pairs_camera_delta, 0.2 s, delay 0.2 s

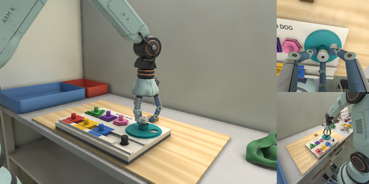R 20 95 721, -3 97 24, 50 22 -84, 39, tips 0 -27 147, 23 14 147, -24 14 146. Base. Camera 1130, 3 -97 -24

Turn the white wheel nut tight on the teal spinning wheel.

position x=+0 y=+0 z=+0 rotation rx=+2.2 ry=-49.6 rz=-12.3 grip=-1 thumb thumb_x=+0 thumb_y=+0 thumb_z=+0 index index_x=+0 index_y=+0 index_z=+0 middle middle_x=+0 middle_y=+0 middle_z=+0 | base forward=+0 left=+0 turn_left=+0.0
